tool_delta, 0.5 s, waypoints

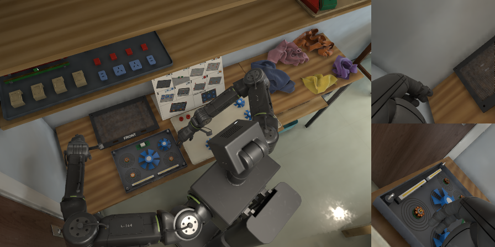R 48 1276 566, -2 100 1, -85 -2 -53, 56, tips 12 5 105, 20 74 106, 5 73 105, -8 34 55, -18 33 50. L -387 1078 445, 0 100 0, 50 0 -87, 81, tips 13 10 103, 18 -89 104, 3 -90 105, -11 -90 102, -24 -88 86. Base. Camera 1362, 4 88 47, 100 -4 0

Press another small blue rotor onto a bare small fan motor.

R531346517502502475501t500499500i500500500m500500500r500500499l499500499 L501500500500500500500 B500500500
